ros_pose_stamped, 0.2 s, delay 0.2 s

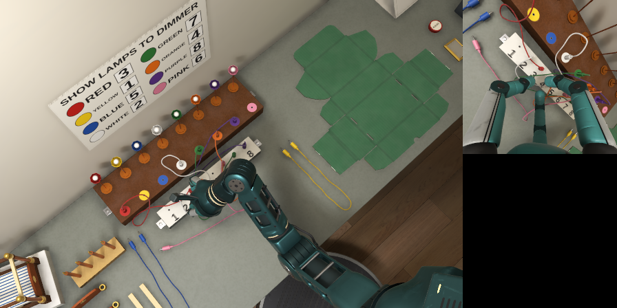R 558 -133 913, 42 -12 -90, -12 -99 8, 20, tips 0 -18 152, 16 9 153, -16 9 152. Base. Camera 352 89 2211, 13 -27 -96, -91 -41 0
pose: {position: {x: 0.5581, y: -0.1325, z: 0.9128}, orientation: {x: 0.974, y: -0.049, z: 0.216, w: 0.051}}
gripper: {position: 0.0204}
thumb: {thumb_x: 0.0000, thumb_y: -0.0183, thumb_z: 0.1524}
index: {index_x: 0.0160, index_y: 0.0092, index_z: 0.1526}
middle: {middle_x: -0.0163, middle_y: 0.0094, middle_z: 0.1521}
base: {forward: 0.0000, left: 0.0000, turn_left: 0.000}

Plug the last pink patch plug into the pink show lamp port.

pose: {position: {x: 0.5657, y: -0.0816, z: 0.8789}, orientation: {x: 0.922, y: 0.204, z: 0.325, w: 0.051}}
thumb: {thumb_x: 0.0000, thumb_y: -0.0187, thumb_z: 0.1523}
index: {index_x: 0.0167, index_y: 0.0095, index_z: 0.1528}
middle: {middle_x: -0.0165, middle_y: 0.0092, middle_z: 0.1520}
